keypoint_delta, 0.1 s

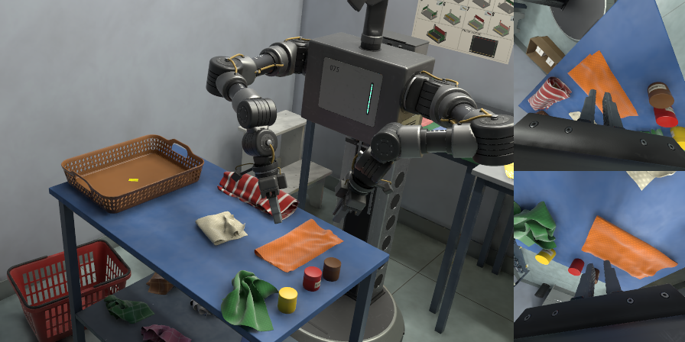R 112 830 1317, 29 91 -28, 8 27 96, 17. L 277 830 1347, -29 92 27, -7 26 -96, 14. Base. Camera 947, 3 47 88, 100 -7 0

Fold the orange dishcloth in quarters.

R503508517490494467513506533 L485507496490508461514494537 B500500500
